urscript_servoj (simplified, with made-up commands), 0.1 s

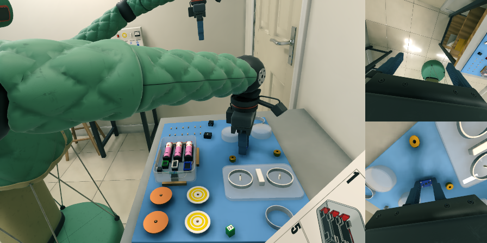R joints 115 35 -120 93 -70 74 71, 848 -172 23, 0 0 -100, -36 -93 0, 29. L joints 127 52 -109 97 113 -98 43, 762 340 258, 0 0 -100, 0 -100 0, 110. Torso joints 452. Base. Camera 738 -693 402, -9 87 -48, 99 4 -11
right: servoj([1.9993, 0.6045, -2.0884, 1.6161, -1.2261, 1.2991, 1.2417])
right: rq_move(187)
left: servoj([2.2122, 0.9088, -1.8957, 1.6905, 1.9679, -1.7112, 0.7463])
left: rq_move(0)
set_torso([0.452])
set_base([0.000, 0.000, 0.0000])

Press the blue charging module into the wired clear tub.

right: servoj([1.9991, 0.6049, -2.0881, 1.6156, -1.2259, 1.2978, 1.2425])
right: rq_move(255)
set_base([0.000, 0.000, -0.0001])
